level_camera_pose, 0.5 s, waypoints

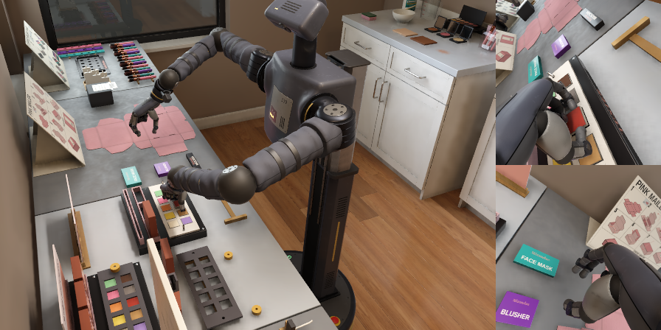R -376 856 1478, 0 100 0, -97 0 -24, 42, tips 15 18 124, 23 75 126, 6 75 126, -10 41 66, -21 39 59. L -224 987 1198, 0 100 0, 39 0 -92, 16, tips 17 -26 106, 17 -68 107, 6 -44 65, -10 -42 57, -22 -41 52. Base. Camera 1019, 1 56 83, 100 -1 0
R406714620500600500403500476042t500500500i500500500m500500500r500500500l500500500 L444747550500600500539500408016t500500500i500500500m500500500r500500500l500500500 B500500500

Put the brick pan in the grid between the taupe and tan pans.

L444747549500600500539500408020t499504500i500497500m500500501
